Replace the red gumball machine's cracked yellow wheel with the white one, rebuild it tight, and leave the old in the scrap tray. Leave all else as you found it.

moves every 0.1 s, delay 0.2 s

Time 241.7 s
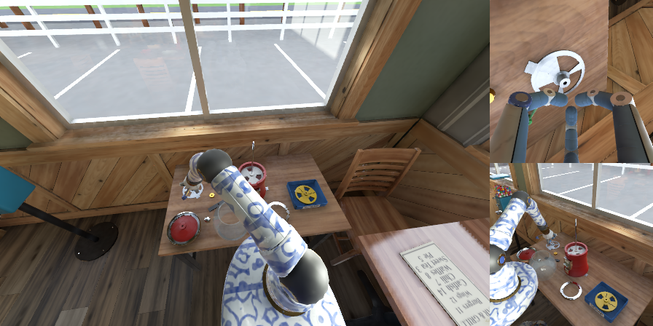C549 R418703386464584540443446562013t500485632i513507632m488507633e476588323 E493549

hold
hold
Ri504502506m496502506
Ri517510508m482510508
Ri518510508m482510508
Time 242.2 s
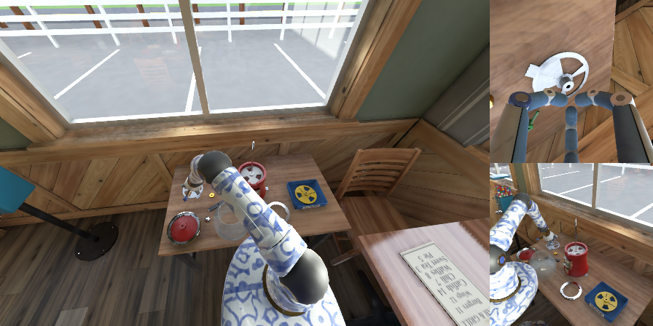C549 R418706387463584540443446562013t500485632i513507632m488507633e476590324 E493549

Ri517510506m483510506
Ri511506505m489507505
Ri508505504m492505504
Ri506504503m494504503
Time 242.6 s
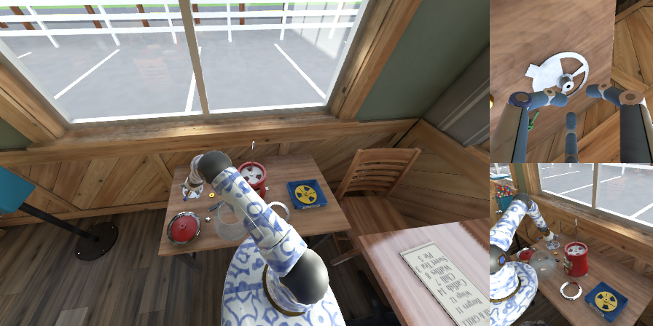C549 R418706387463584540443446562041t500485632i531518642m469518642e476590324 E493549

hold
Ri503501501
hold
hold
